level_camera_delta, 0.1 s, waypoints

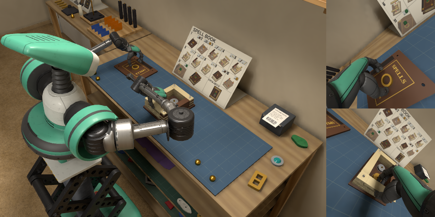R -35 1004 1066, 0 100 0, 77 0 64, 24, tips 15 26 125, 24 66 125, 6 66 125, -10 41 63, -21 39 58. L -169 1021 1454, -1 100 0, -77 -1 -64, 54, tips 15 -13 125, 24 -81 125, 7 -81 126, -10 -41 66, -21 -40 59. Base. Camera 1081, 0 70 72, 100 0 0

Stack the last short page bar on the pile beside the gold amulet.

R499502501500500500496t500503500i499498500m500497499l500500500 L500500500500499501499t500500500m500500500r500500499l500500498 B500500500
